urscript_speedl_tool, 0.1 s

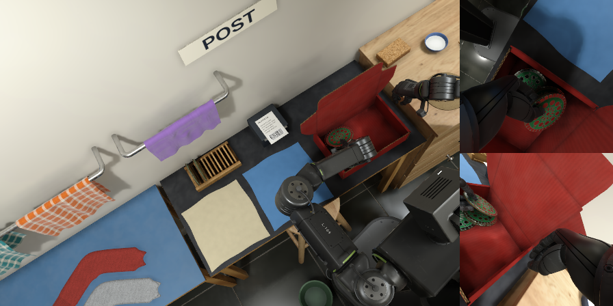R 327 1349 654, 0 100 1, -74 -1 67, 4, tips 13 31 105, 18 47 105, 3 48 106, -11 48 102, -23 50 92. L 131 1427 547, -27 52 81, -16 -86 49, 1, tips 13 -32 104, 17 -46 106, 4 -44 105, -10 -42 102, -23 -41 92. Base. Camera 1502, -18 92 35, 98 19 0

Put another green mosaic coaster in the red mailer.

speedl(in_tool([0.000, 0.000, 0.000, 0.00, 0.00, 0.00]), a=5) # right
rq_move(243) # right
set_thumb([0.000, 0.000, 0.000]) # right
set_index([0.000, 0.000, 0.000]) # right
set_middle([0.000, 0.000, 0.000]) # right
set_ring([0.000, 0.000, 0.000]) # right
set_little([0.000, 0.000, 0.000]) # right
speedl(in_tool([0.003, -0.007, 0.027, 0.04, -0.02, 0.22]), a=5) # left
rq_move(255) # left
set_thumb([0.000, 0.000, 0.000]) # left
set_index([0.000, 0.000, 0.000]) # left
set_middle([0.000, 0.000, 0.000]) # left
set_ring([0.000, 0.000, 0.000]) # left
set_little([0.000, 0.000, 0.000]) # left
set_base([0.000, 0.000, 0.00])
